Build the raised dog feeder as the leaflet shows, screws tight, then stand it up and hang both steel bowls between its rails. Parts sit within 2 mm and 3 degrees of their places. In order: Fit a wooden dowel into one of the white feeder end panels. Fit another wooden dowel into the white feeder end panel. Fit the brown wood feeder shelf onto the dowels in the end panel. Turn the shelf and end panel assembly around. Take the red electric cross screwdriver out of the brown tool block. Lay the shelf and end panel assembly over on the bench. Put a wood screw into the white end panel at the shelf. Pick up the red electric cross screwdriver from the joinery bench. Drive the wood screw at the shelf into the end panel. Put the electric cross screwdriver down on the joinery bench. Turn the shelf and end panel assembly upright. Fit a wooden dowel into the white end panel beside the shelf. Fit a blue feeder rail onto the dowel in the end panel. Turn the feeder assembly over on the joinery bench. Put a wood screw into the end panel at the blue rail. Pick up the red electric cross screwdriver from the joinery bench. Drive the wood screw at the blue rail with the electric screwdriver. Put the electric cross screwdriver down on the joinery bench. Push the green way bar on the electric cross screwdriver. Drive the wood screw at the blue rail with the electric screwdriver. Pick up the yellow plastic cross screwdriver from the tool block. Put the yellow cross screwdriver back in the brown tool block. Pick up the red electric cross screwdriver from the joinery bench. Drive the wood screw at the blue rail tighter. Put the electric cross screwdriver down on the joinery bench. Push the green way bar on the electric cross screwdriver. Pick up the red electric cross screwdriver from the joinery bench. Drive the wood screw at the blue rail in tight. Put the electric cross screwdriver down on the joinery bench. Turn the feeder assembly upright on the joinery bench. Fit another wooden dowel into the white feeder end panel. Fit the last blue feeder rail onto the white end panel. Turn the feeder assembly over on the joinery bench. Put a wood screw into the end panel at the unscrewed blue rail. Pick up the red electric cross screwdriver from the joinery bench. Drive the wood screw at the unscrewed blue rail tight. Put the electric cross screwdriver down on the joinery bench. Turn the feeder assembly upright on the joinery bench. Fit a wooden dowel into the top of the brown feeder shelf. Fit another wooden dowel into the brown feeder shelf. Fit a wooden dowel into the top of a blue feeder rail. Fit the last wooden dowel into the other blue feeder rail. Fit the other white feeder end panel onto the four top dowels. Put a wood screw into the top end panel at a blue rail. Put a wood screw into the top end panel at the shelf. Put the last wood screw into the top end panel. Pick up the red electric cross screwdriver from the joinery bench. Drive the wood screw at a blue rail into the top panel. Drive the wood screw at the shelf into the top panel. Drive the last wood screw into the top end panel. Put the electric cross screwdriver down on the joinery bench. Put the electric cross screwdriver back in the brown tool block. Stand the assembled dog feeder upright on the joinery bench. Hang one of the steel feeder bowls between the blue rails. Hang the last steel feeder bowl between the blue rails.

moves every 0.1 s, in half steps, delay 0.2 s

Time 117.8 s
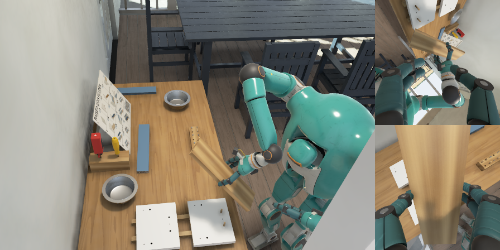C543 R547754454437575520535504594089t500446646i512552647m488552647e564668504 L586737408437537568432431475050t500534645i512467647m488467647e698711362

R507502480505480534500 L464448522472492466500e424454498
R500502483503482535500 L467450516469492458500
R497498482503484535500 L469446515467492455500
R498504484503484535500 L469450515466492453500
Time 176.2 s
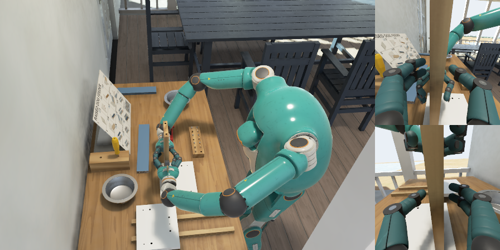C543 R483788495511500401401499489044t500468646i512530647m488530647e520737587 L484767491490501599599500510044t500531645i512469647m488470647e543723401

Rt500505500i500494500m500494500 Lt500496500i500505500m500505500
Rt500505500i500494500m500494500 Lt500496500i500505500m500505500
Rt500505500i500494500m500494500 Lt500496500i500505500m500505500
Rt500505500i500494500m500494500 Lt500496500i500505500m500505500
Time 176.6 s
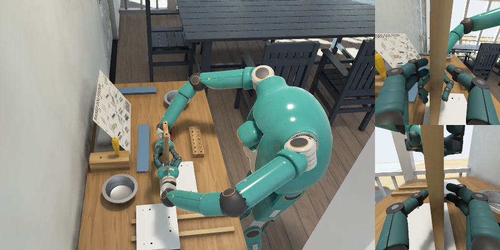C543 R483788495511500401401499489033t500474646i512524647m488524647e520737588 L484766491490501599599500510035t500527645i512475647m488475646e543723401

Rt500505500i500494500m500494500 Lt500496500i500505500m500505500
Rt500505500i500494500m500494500 Lt500496500i500505500m500505500
Rt500505500i500494500m500494500 Lt500496500i500505500m500505500
Rt500505500i500499500m500499500 Lt500496501i500505500m500502500
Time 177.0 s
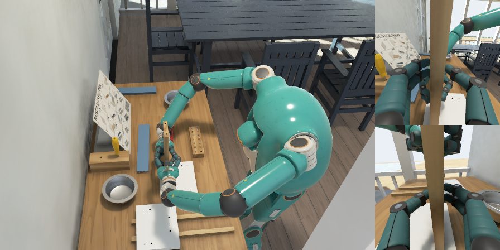C543 R483788495511500401401499489020t500480646i512517647m488517647e520737588 L484766491490501599599500510024t500522645i512480647m488481646e543723401

Rt500508497i500494497m500494497 Lt500496501i500501500m500499500
Rt500522489i500482492m500482492 Lt500496501m500499500
Rt500533479i500472485m500472485 Lt500494500
Rt500535477i500470484m500470484 Lt500493497i500508498m500506498
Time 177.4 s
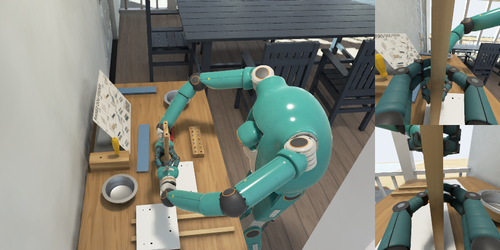C543 R483788495511500401401499489014t500483646i512515647m488515647e520737588 L484766491489501599599500511017t500517646i512484647m488483647e543723401

Rt500535477i500470484m500470484 Lt500480489i500520492m500518493
Lt500468479i500530485m500529486
Lt500465476i500532483m500530485
hold
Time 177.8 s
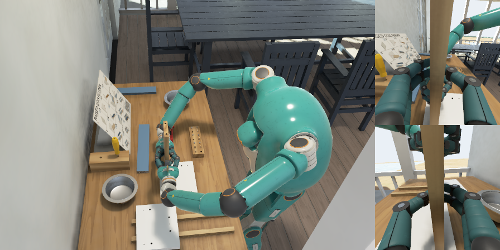C543 R483788495511500401401499489011t500485645i512514646m488514646e520737588 L484766491490501599599500510012t500514645i512484647m488484646e543723401

Lt500466477
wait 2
R500492503 L499492498
R498482501 L499484498
R496462501498500507500 L502464499499500508500
R492446499497498517500 L503448500499500518500
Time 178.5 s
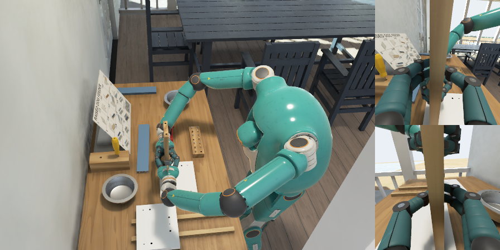C543 R483787495510501401401499490011t500485645i512514646m488514646e520736588 L484765491489501599599499511011t500513645i512485646m488485646e543723401

R483434497496498532500 L504438499496502532500
R475432496495498544500 L506440498495502544500
R472434496493498552500 L510446500495500551500e514474482
R473440497493498555500 L510456500495500554500e514480482
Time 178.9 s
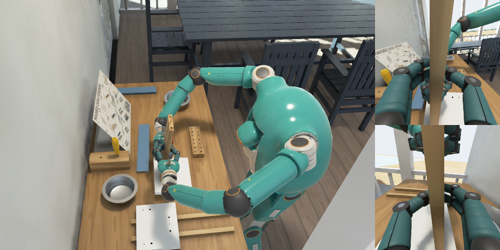C543 R479774495511501401403477489011t500485645i512514646m488514646e519728591 L485753491490501599597522510011t500513645i512485646m488485646e546716397

R478442497493500555500e496474501 L514464499494500556500e514490482
R483448497493500555500 L518474501494500556500
R489452498493498555500 L520480500494500556500
R492460499494498556500 L520492500493500555500
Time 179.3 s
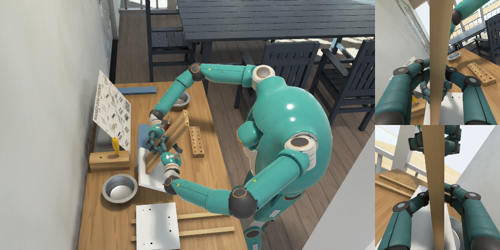C543 R474764494511500401417444491011t500485645i512514646m488513646e518724592 L487746491489501599583555509011t500513645i512485646m488485646e548714394

R494464499494500556500 L520498500494500556500
R500464500493500555500 L521502502494500556500
R508464501493498555500 L524504502493500558500
R516464501494498556500 L527506503493500558500
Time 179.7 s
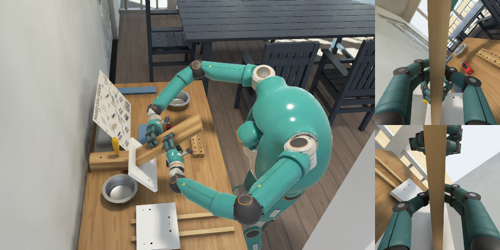C543 R473755494511500401447415494011t500485645i512514646m488513646e519722593 L492744492488500599554584506011t500513645i512485646m488485646e552716390

R518466501494498556500 L526510501493500555500
R518470501494498556500e508490521 L522514499493498555500
R524474502491498556500e511492525 L520516500493498558500
R532474504493498558500 L523520501493500558500
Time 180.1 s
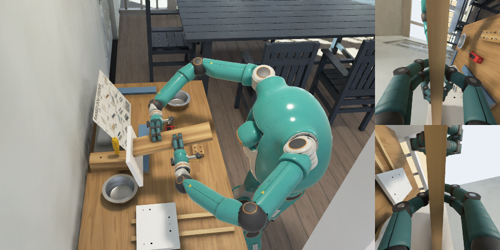C543 R475748494511500401486401498011t500485645i512514646m488512646e520720598 L497746492488501599515599501011t500513645i512485646m488486646e556721387

R538478504494498556500 L524522502493500558500
R540478503494498556500 L521520502493498558500
R542484504493498558500 L518524501494498556500
R545490504493498558500 L514526499494498556500
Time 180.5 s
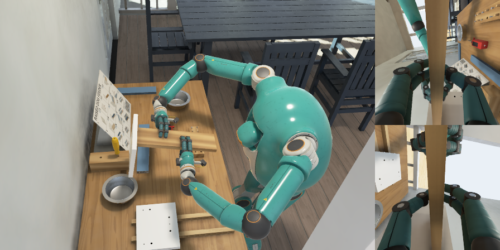C543 R481743495511500401527404503011t500484645i512513646m488512646e523719603 L503750493488501599474596496011t500513645i512485646m488486646e560727385

R548496504494498556500 L516528501493498558500
R554500505494498556500 L516528501493498558500
R554504505494498556500 L511528502494498556500e514536502
R552510507494498556500 L508528501495498558500
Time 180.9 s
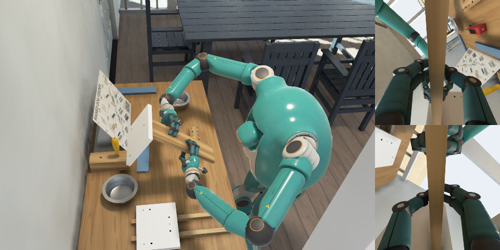C543 R490741496511500401568427508011t500484645i512513646m488512646e528722612 L508757494488501599433574491011t500513645i512485646m488486646e565738384

R551522505493498555500 L503536500494498559500
R554538505494498556500 L503546500493498558500
R552550507496498555500 L503550500494498556500
R550554508495498554500e526544515 L501552502496498555500
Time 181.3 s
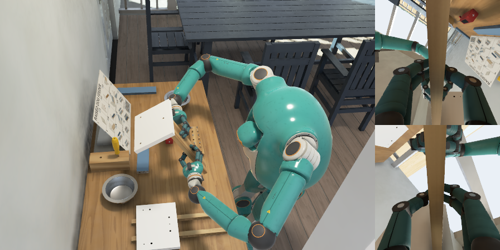C543 R499743497511499401589457511011t500484645i512513646m488512646e532726616 L510765494487500599411544488011t500513645i512485646m488485646e567744384

R542554506494498546500e523542511 L498544501496498548500
R534550502497498537500 L496538501496500538500
R521546502498500521500 L496532501499500523500
R511540502499500508500 L498522501501500512500
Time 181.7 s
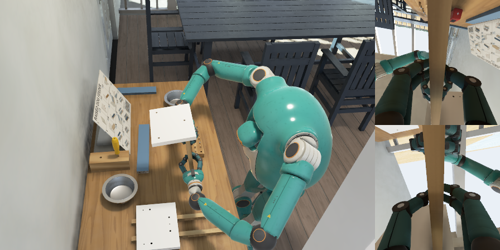C543 R508753498513499401599493513011t500484645i512513646m488512646e537735619 L510777494487501599401508487011t500513645i512485646m488485646e571755388

R506534501501500502500 L498518501
R503528500 L500512503
R503522500 L500506503
R503518500 L498500501
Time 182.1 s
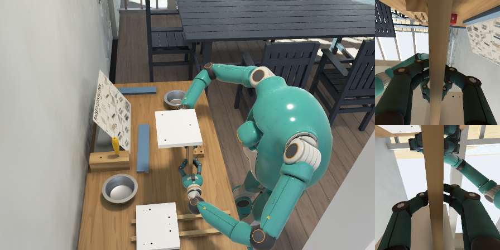C543 R509759498513499401599501513011t500484645i512513646m488512646e539741619 L510783494487500599401500487011t500513645i512485646m488485646e573760391

L498496501
hold
hold
hold
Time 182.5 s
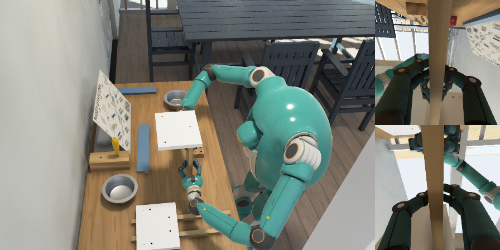C543 R509761498513499401599501513011t500484645i512513646m488512646e539742618 L510785494487500599401500487011t500513645i512485646m488485646e573762391

R504510502t500520491i500484494m500485494
Rt500501500i500499500m500499500 L498494501
Rt500499500i500501500m500501500 L498498501
Rt500498500i500503500m500503500 L498500501
R501506502t500498499i500504500m500504500 L500502503t500467478i500532483
R501504504t500494499i500509500m500510500
R499502518t500489499i500512500m500513500 L501502502
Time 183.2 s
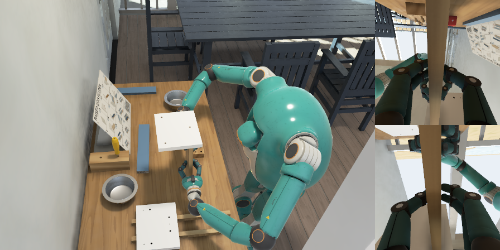C543 R510762498513499401599501513016t500480646i512514647m488514646e539743619 L510785494487500599401500487011t500513644i512485646m488485646e573762392

R496502535t500488500
R493500552t500495500 L501502502
R492498560t500501500 L502502503500500500500
R493498552
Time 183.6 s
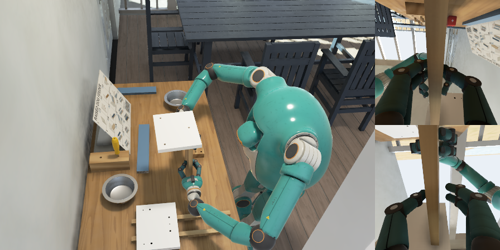C543 R509762502513499401599500513038t500470645i512525647m488525646e541742621 L510785493487499599401501487011t500513644i512485646m488485646e573762392

R496500535
hold
hold
R500498500
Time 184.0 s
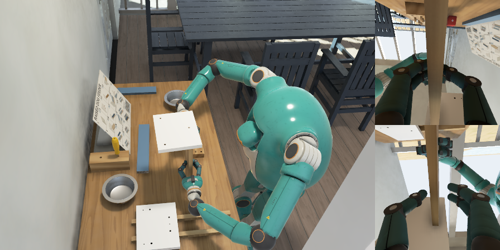C543 R508762512512499401599500512040t500471645i512527647m488528647e545739626 L510785494487499599401501487011t500513644i512485646m488485646e573762392

hold
Ri500501500
Rt500493503i500507502m500507502
Rt500478505i500522504m500522504
Rt500465503i500534502m500536502
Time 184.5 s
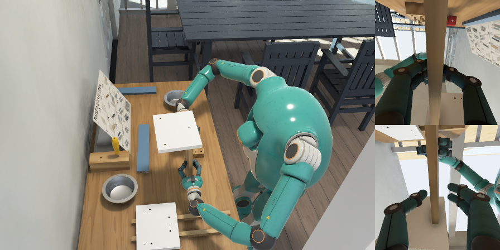C543 R508762513513499401599500513040t500471645i512528647m488528647e545739626 L510785494487499599401501487011t500513644i512485646m488485646e573763392

Rt500462497i500534498m500536498
Ri500527496m500526496
Rt500486496
hold
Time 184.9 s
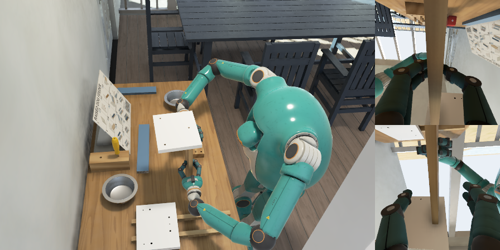C543 R508762513513499401599500513114t500433648i512563649m488565649e545739626 L510785494487499599401501487011t500513644i512485646m488485646e573762392

hold
R500500503503500500500t500501500i500500499m500500499
R504504512507498502500t500510500i500491500m500491500
R512506523516496505500t500513500i500488500m500488500
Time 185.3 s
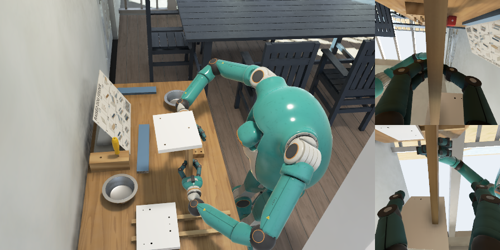C543 R508762513513500401599500513126t500425645i512574647m488573647e545739626 L510785494487499599401501487011t500513644i512485646m488485646e573762392

R524510539529492509500t500511500i500489500m500488500 Lt500467479m500529484
R530514555539488513500t500508500i500489500m500489500
R533520562545484514500t500506500i500489500m500489500
R532526561548484514500t500506500i500489500m500489500
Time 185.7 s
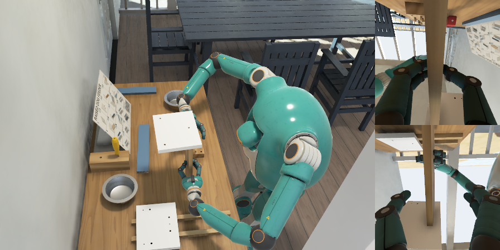C543 R511765519516516403599503517106t500438646i512561647m488560647e546731630 L510785494487499599401501487011t500513644i512485646m488485646e573762392

R518546549551484515500t500506500i500489500m500489500
R506564535552482514500t500507499i500489496m500489495
R495574526551482512500t500508500i500489492m500488491e459470468
R492578526552484514500t500508500i500487486m500487485
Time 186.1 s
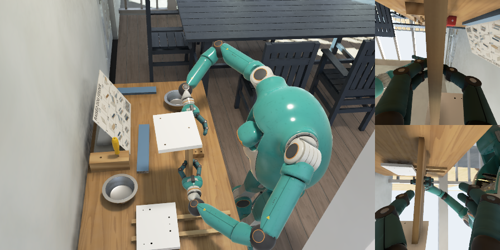C543 R517776532524555420595505532082t500446646i512546646m488545646e547714632 L510785494487499599401501487011t500513644i512485646m488485646e573763392

R499566536552486517500t500509496i500488487m500489488
R511550552551488519500t500509493i500489492m500490493
R519528566549490523500t500509490i500490497m500490498
R526518575551490525500t500512487i500490499m500488499
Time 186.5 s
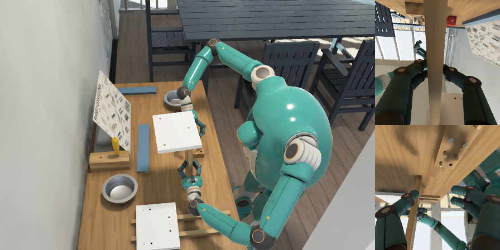C543 R517790539524580445591502542058t500456644i512531632m488531632e541709627 L510785493487499599401501487011t500513644i512485646m488485646e573762392

R527516577549492523500t500510490i500489499m500489499
R526516573547492523500t500508494i500494499m500495499
R519514560539494519500t500506499i500495500m500496500
R514510547531496515500t500505500
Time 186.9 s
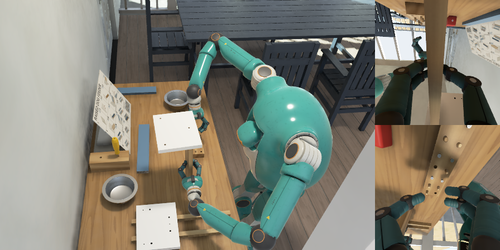C543 R522795556510597479588501548032t500470630i512519631m488518630e543701627 L510785494487499599401501487011t500513644i512485646m488485646e573762392

R510506530520496510500t500507500
R506504518512498506500t500507500
R504502509t500506500
R502502503503498500500t500505500
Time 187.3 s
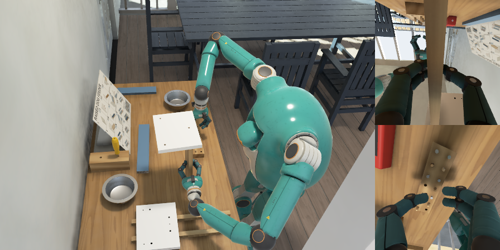C543 R524796565500600498586501551022t500477629i512516631m488516631e544700628 L510785494487499599401501487011t500513644i512485646m488485646e573762392

Rt500501499i500498499m500498499
Rt500504497i500495498m500495498
Rt500501499i500498499m500499499
Rt500501501i500501501m500502501
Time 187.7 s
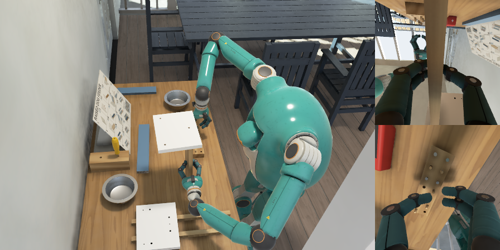C543 R525797566500600500586500552016t500482629i512515630m488515630e544700627 L510785494487499599401501487011t500513644i512485646m488485646e573762392

hold
Ri500502501m500502501
Lt500468480i500533482
hold
Rt500501500i500499500
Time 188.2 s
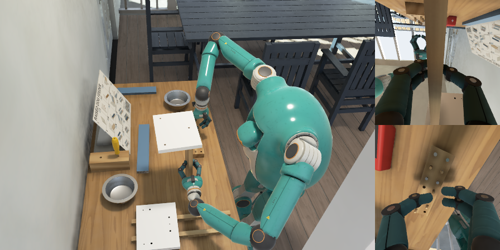C543 R525797566500600500586500552015t500483630i512515631m488515631e544700627 L510785494487499599401501487011t500513644i512485646m488485646e573762392

R501506502t500503499i500498499m500498499
R501516502t500501500i500499500m500499500
R502528499t500503499i500498499m500498499e487510492
R502536499t500500501i500500501m500499500e485514489
R500540500i500500501e486520491
R500540500t500499500i500501500e487522492
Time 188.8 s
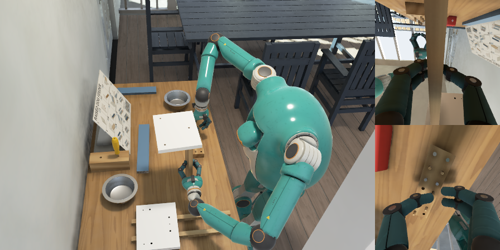C543 R525801566500600500586500552011t500485629i512513630m488514630e541703626 L510785494487499599401501487011t500513644i512485646m488485646e573763392

R500534500
R500524500
R500512500
hold
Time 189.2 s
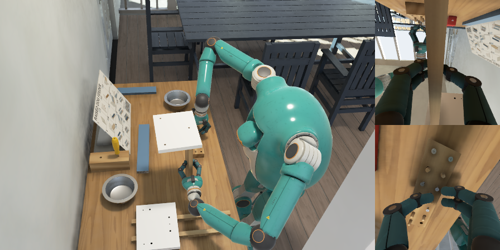C543 R525808565500600500586500552012t500485629i512514631m488514630e539706625 L510785494487499599401501487011t500513644i512485646m488485646e573762392

hold
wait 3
R500502500
hold
hold
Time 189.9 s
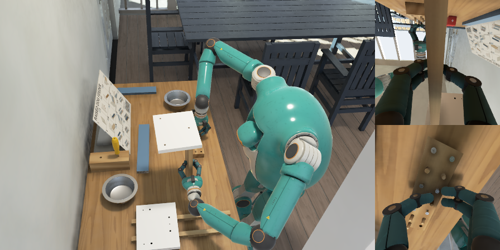C543 R525810565500600500586500552012t500485629i512514630m488514630e539707624 L510785494487499599401501487011t500513644i512485646m488485646e573762392

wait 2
R501502502
R498504501
R498506501
R500506500
R500508500
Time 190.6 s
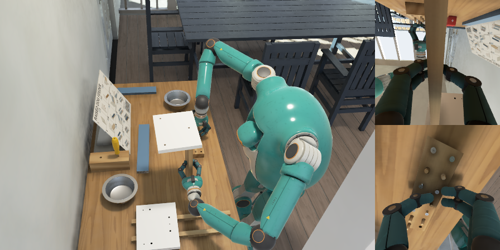C543 R525811565500600500586500552012t500485629i512514630m488514630e539708624 L510785494487499599401501487011t500513644i512485646m488485646e573762392

R500506500
R500506500
hold
hold
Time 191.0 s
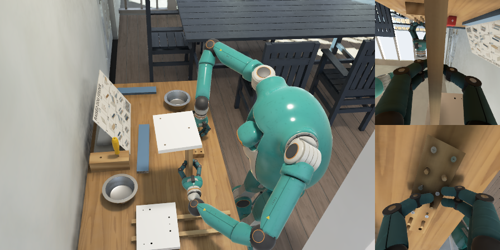C543 R525812565500600500586500552012t500485629i512514630m488514630e538709624 L510785494487499599401501487011t500513644i512485646m488485646e573762392

hold
Rt500505500i500495500m500496500
hold
Ri500495500m500496500
Rt500504500i500495500m500496500
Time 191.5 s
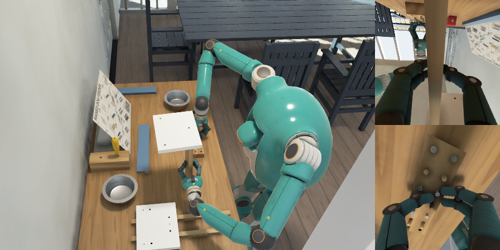C543 R525812565500600500586500552011t500486629i512514630m488513630e538709624 L510785494487499599401501487011t500513644i512485646m488485646e573762392

Ri500495500m500496500
Rt500498500i500501500m500496500
Rt500500499i500499499m500501500
R500502503t500502498i500497498m500500499
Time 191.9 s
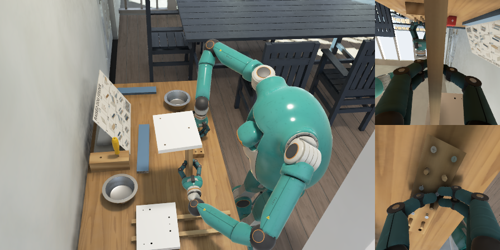C543 R525812565500600500586500552001t500490630i512509631m488508630e538709624 L510785494487499599401501487011t500513644i512485646m488485646e573762392

Ri500497499
hold
R500500500
hold
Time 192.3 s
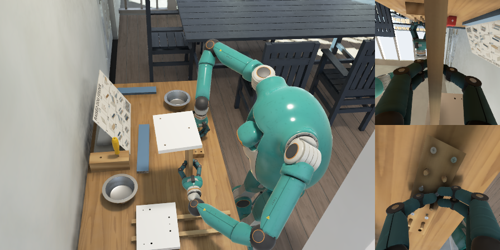C543 R525813566500600500586500552001t500490629i512508631m488507629e538709624 L510785494487499599401501487011t500513644i512485646m488485646e573762392

hold
hold
R500498500
R500496500 Lt500468481i500533481m500530483
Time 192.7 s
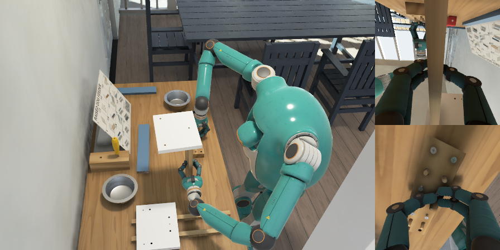C543 R525813566500600500586500552000t500490629i512508631m488507629e538709624 L510785494487499599401501487011t500513644i512485646m488485646e573762392

R500494500
R500492500
R500490500
R500488500
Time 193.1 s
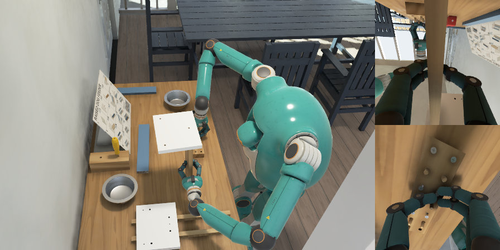C543 R525812565500600500586500552000t500490629i512508631m488507629e538708624 L510785494487499599401501487011t500513644i512485646m488485646e573762392

R500490500
R500494500
R500498500499500498500
hold
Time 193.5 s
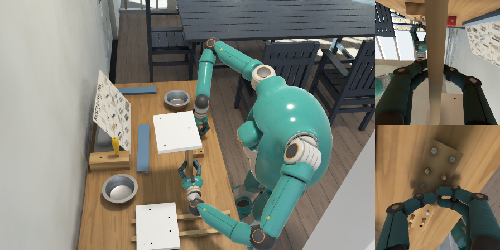C543 R525810565500600500586500552000t500490629i512508631m488507629e539707625 L510785494487499599401501487011t500513644i512485646m488486646e573762392

hold
hold
Rt500501500i500497498
hold
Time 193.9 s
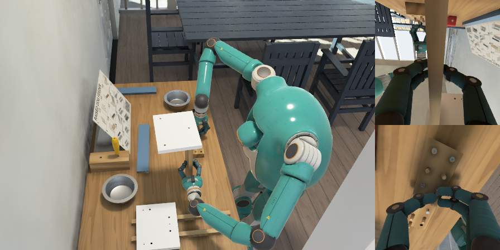C543 R525809565500600500586500552000t500490629i512508631m488507629e539707625 L510785494487499599401501487011t500513644i512485646m488486646e573763392

R501498502
R501494502
R500488500
R500482500
